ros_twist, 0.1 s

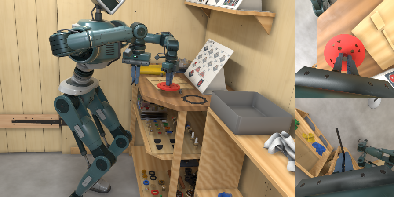R 382 -357 1026, 0 0 -100, -99 -13 0, 4. L 443 60 910, 0 1 -100, 35 94 1, 15. Base. Camera 758 -1472 1388, -25 90 -35, 95 30 7

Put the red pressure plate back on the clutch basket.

right_twist: {linear: {x: 0.000, y: 0.000, z: 0.000}, angular: {x: 0.00, y: 0.00, z: 0.00}}
right_gripper: {position: 0.000}
left_twist: {linear: {x: -0.009, y: 0.246, z: 0.051}, angular: {x: -0.05, y: 0.06, z: 0.35}}
left_gripper: {position: 0.000}
cmd_vel: {linear: {x: 0.000, y: 0.000}, angular: {z: 0.00}}
